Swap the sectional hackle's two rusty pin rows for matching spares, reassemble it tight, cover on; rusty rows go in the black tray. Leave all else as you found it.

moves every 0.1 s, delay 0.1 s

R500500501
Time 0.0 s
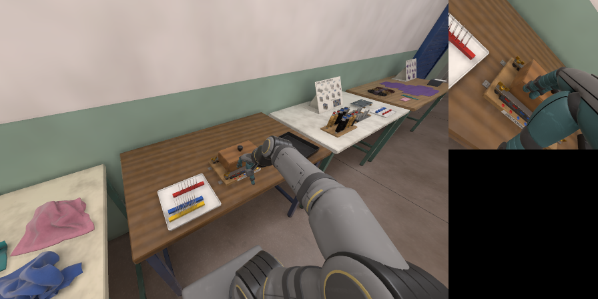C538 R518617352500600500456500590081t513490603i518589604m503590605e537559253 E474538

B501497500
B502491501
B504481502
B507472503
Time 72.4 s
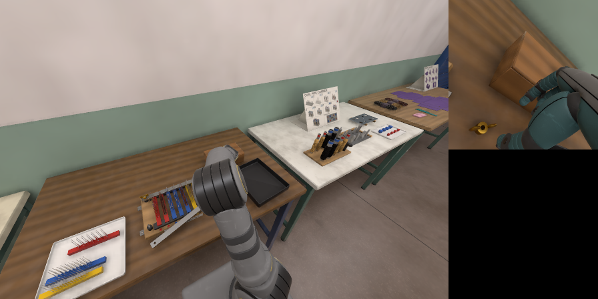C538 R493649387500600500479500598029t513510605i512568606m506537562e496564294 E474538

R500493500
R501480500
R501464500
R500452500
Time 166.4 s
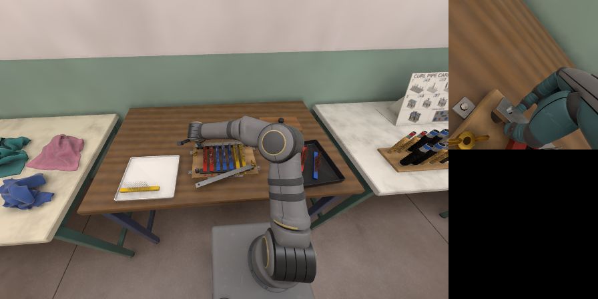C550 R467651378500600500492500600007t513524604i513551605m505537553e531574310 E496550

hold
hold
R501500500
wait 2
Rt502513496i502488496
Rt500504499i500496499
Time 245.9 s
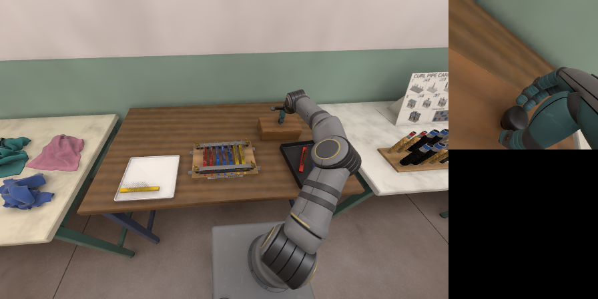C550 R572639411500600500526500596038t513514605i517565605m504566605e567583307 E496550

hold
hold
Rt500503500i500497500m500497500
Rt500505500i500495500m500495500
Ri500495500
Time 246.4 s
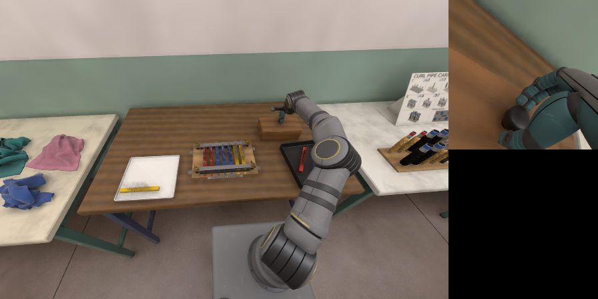C550 R572639411500600500526500596034t513516605i517563605m504563605e567583307 E496550

Rt500505500i500495500m500495500
Rt500504500i500495500m500495500
Rt500504500i500495500m500495500
Rt500499500i500499500m500495500
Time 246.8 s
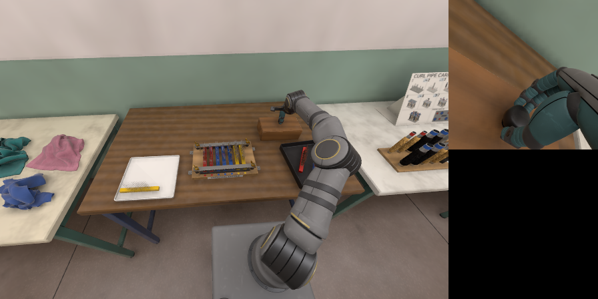C550 R572639411500600500526500596026t513518605i518558606m504557606e567583307 E496550

Rt500507498i500496499m500499499
Rt501519495i500489497m500496498
Rt503529490i499483494m500493497
R500497500t503529489i499482494m500491497
R500487500t503529488i499481493m500489496
R499475499t503528489
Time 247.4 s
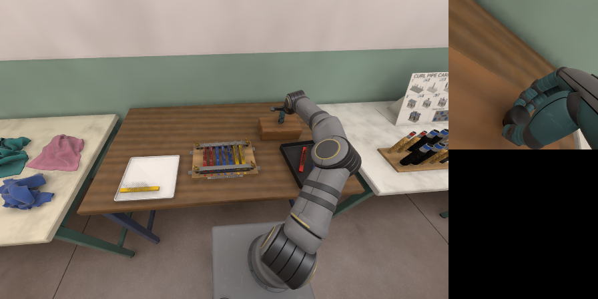C550 R572639411500600500526500596022t513522604i517556605m503558605e567583307 E496550

R494460496
R486450492
R475446485
R467448479
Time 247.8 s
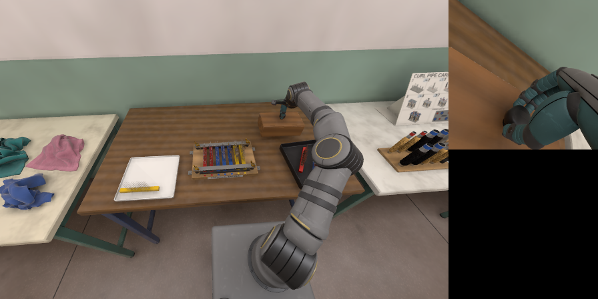C550 R569626409500600500526500596022t513522604i518556605m503557605e564577304 E496550

R460453473e488469476
R455460470
R449474467
R445486465
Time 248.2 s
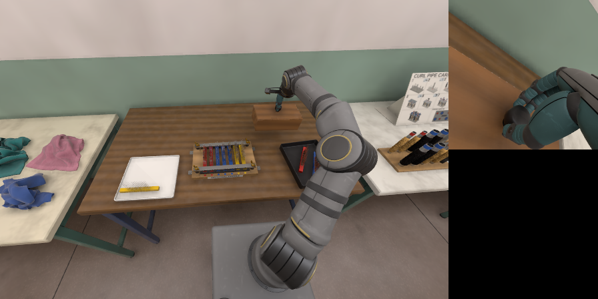C550 R556610400500600501526499596022t513522604i518556605m503557605e560566295 E496550

R443496464
R443499463
R443500463e476479473
R443500463500499500500
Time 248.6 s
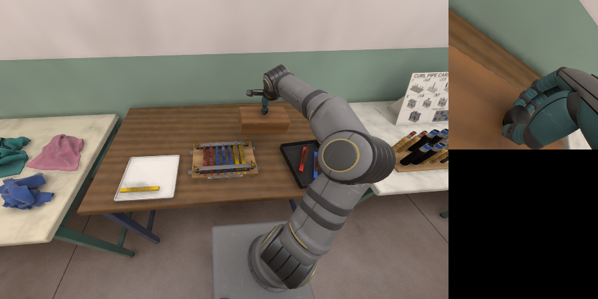C550 R536608388500600501526499596022t513522604i518556605m503557605e551557285 E496550

R443500463
R443499463
R443499463499499501500
R444499464
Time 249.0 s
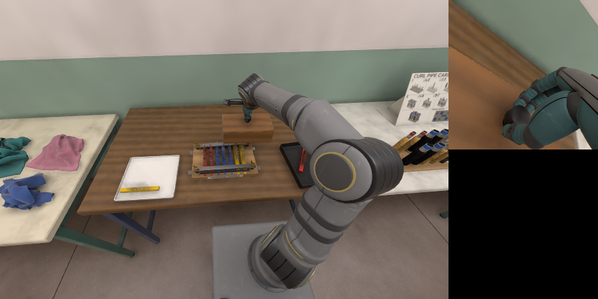C550 R516609375500600501526499597022t513522604i518556605m503557605e541552275 E496550

R450500468
R457502473
R471509482
R484515490
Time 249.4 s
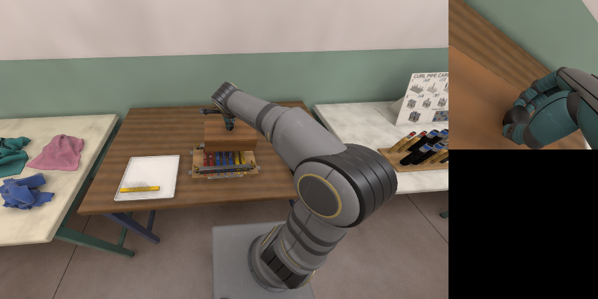C550 R499609364500600501525500597022t513522604i518556605m503557605e534550271 E496550

R495514496
hold
R500501500500499500500
hold
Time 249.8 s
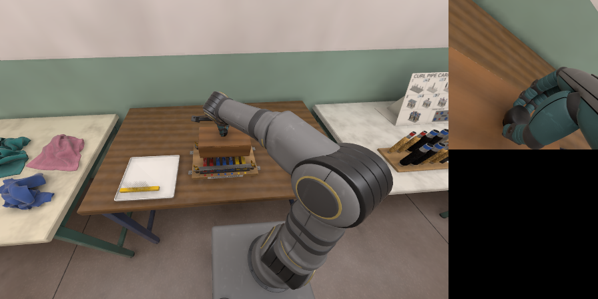C550 R496613362500600500525500597022t513522604i518556605m503557605e535551271 E496550

hold
Rt504527489
hold
Rt503527489
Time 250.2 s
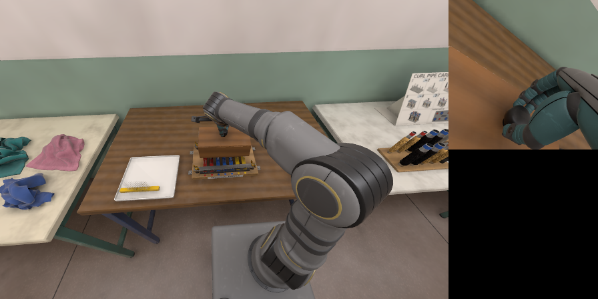C550 R496613362500600500524500597022t514522604i518556605m503557605e535551271 E496550

hold
Rt501527489i499483494
Rt500527489
hold
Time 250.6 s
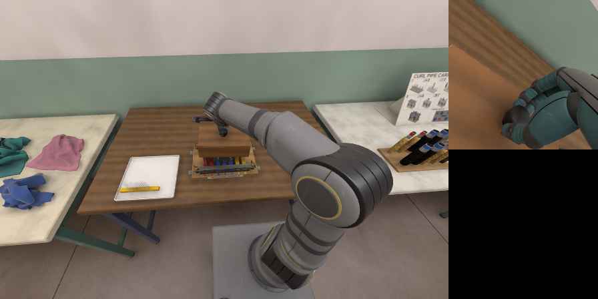C550 R496613362500600500524500597022t514522604i517556605m503557605e535551271 E496550

hold
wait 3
R502499501
hold
hold
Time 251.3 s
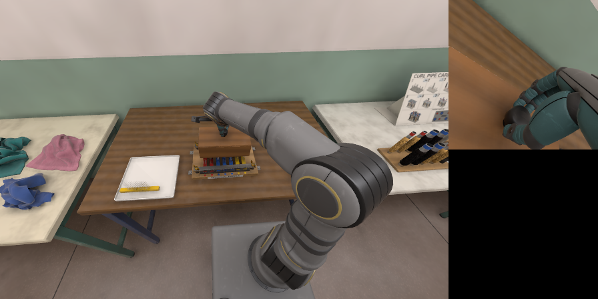C550 R496613362500600500524500597022t513523604i517556605m503557605e535551271 E496550

hold
hold
R500505500500499500500
R499511500
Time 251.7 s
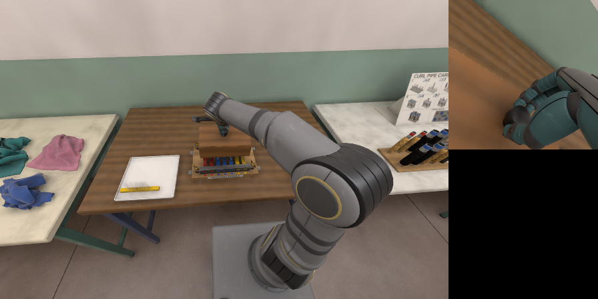C550 R497613362500600500524500597022t513523604i517556605m503557605e535551271 E496550

R499520500501499500500
R499525500e509503512
R500525500
R501521500
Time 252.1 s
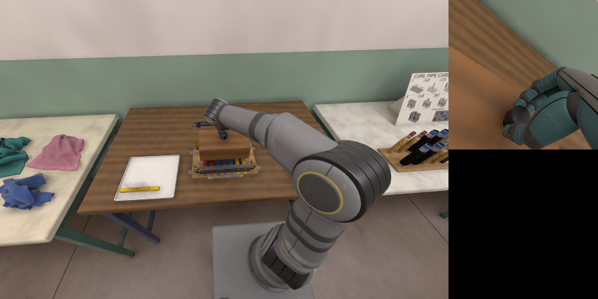C550 R496620362500600501523499597022t512523604i517556605m503557605e537551275 E496550

R501516500502499500500
R501512499
R500506498502500501500
R501502499501500501500
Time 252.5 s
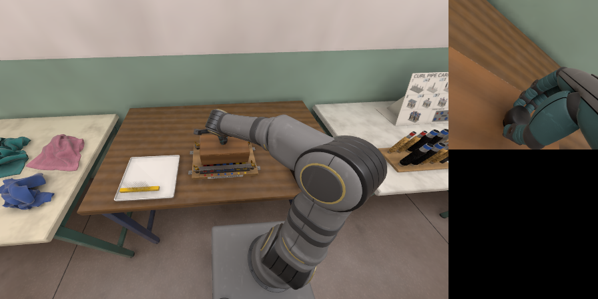C550 R496626362500600503523497597022t512523604i517556605m503558605e537552276 E496550

hold
hold
hold
R500500501
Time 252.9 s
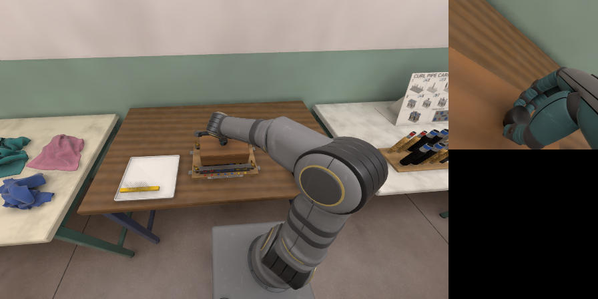C550 R496627362499600503523497597022t512523604i517556605m503558605e537551276 E496550

R500501501500501500500
R500502500
R501502500
R500502498
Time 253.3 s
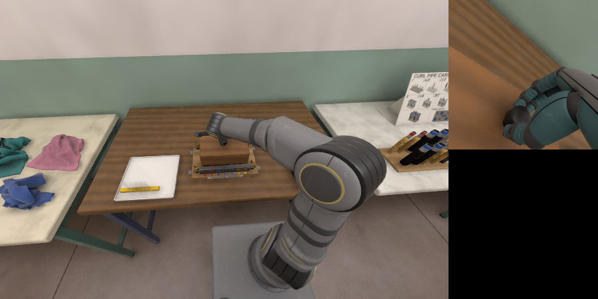C550 R496627362499600503523497597022t512523604i517556605m503558605e537552276 E496550

R501501498
R500501499
R501502500
R500503502499500500500
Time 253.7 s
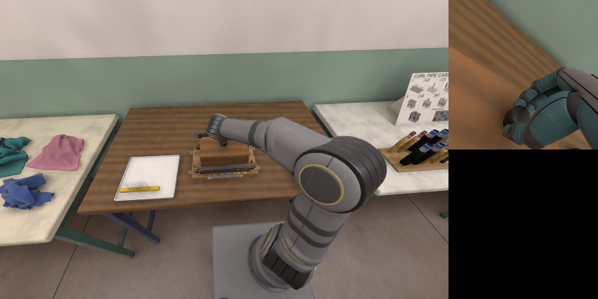C550 R496628361499600503524497597022t512523604i517556605m503558605e537552276 E496550

R501503503498500499500
R501502503
R501502502498500500500
R500501502
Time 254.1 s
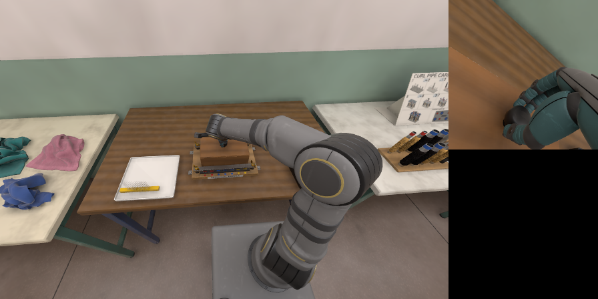C550 R496630362500600501523499597022t512523604i517556605m503558605e538553279 E496550

hold
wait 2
R501500500t503520493i499487496m501492497
R501499500t501507498i500496499m500497499
Rt500499500i500501500m500501500
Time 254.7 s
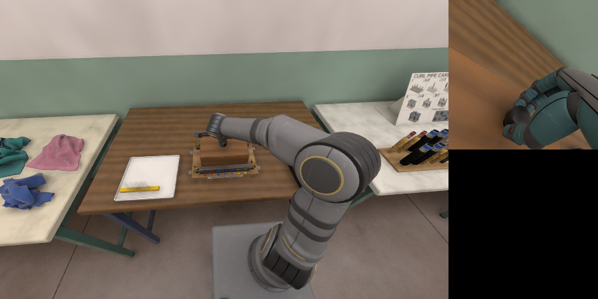C550 R496630362500600501523499597023t513522604i517556605m503558605e539553280 E496550

R501495500t500499500i500501500
R501480500t500499500i500502500m500502500
R501463499t500499500i500502500m500502500
R503453490t500494500i500505500m500505500
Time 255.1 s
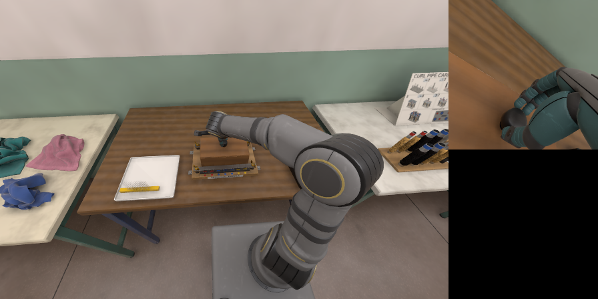C550 R496624362499600501523499597027t513520604i517559605m503560605e537552276 E496550

R504452481499500499500t500489500i500510500m500510500e452494440
R504455474t500485500i500515500m500515500
R503457472500500500500t500483500i500518500m500517500
R503466477t500482500i500518500m501518500
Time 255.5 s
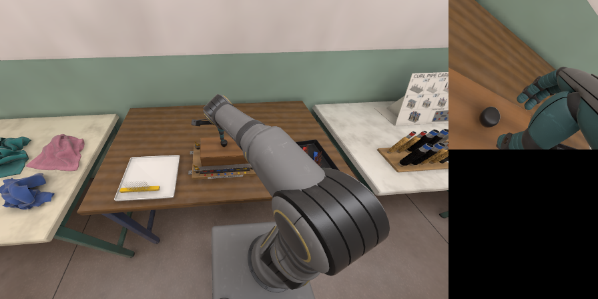C550 R498608355501600501524499597056t512505605i517574606m503575606e522551256 E496550

R503480486t500484499i500515499m501515500
hold
hold
hold
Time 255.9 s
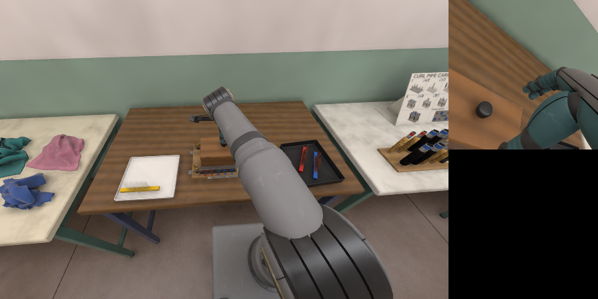C550 R498603351500600501523499597081t512490603i517589604m504589606e520552251 E496550

hold
hold
hold
hold
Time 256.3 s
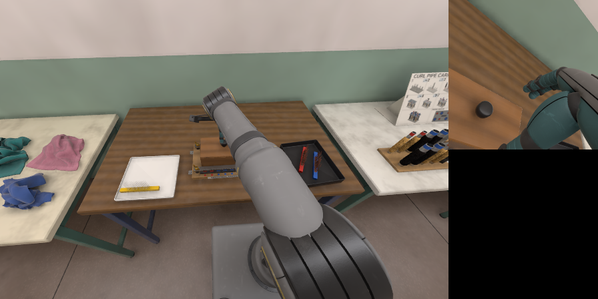C550 R498603351500600501524499597081t512490603i517589604m504589606e520552251 E496550

hold
hold
hold
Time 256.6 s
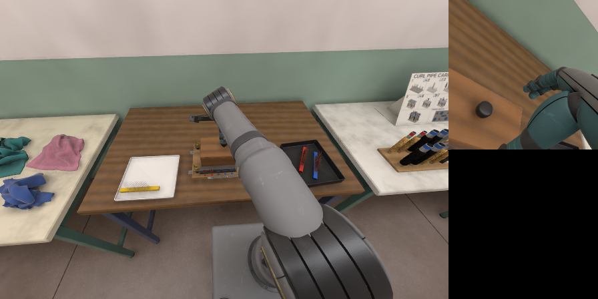C550 R498603351500600501524499597081t512490603i517589604m504589606e520552251 E496550

hold
hold
hold
hold
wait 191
done
